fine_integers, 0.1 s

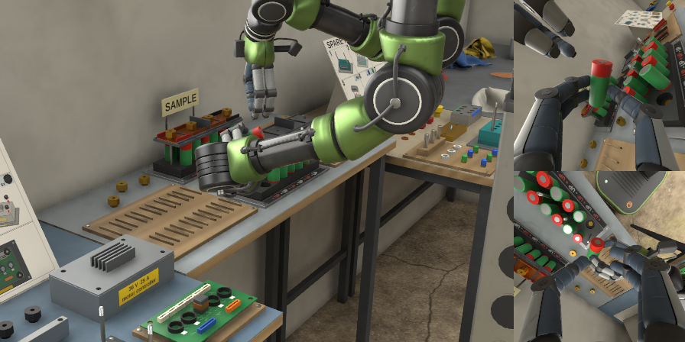R 406 -8 1054, 0 0 -100, -67 74 0, 30, tips 0 -24 145, 12 23 147, -12 23 147. L 427 1 980, 39 -92 12, -43 -29 -86, 20, tips 0 18 145, 12 -19 147, -12 -20 147. Base. Camera -150 1258 1463, 37 -85 -37, -91 -41 2
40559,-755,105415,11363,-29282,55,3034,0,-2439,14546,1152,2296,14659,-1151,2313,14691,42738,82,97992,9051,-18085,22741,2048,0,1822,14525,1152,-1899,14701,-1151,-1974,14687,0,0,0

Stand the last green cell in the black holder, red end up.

40561,-771,105419,11363,-29284,54,3049,0,-2448,14542,1151,2357,14655,-1151,2326,14687,41853,-437,98279,12660,-14686,22635,563,0,533,14084,1151,-725,14316,-1152,-921,14377,6,-2,-1
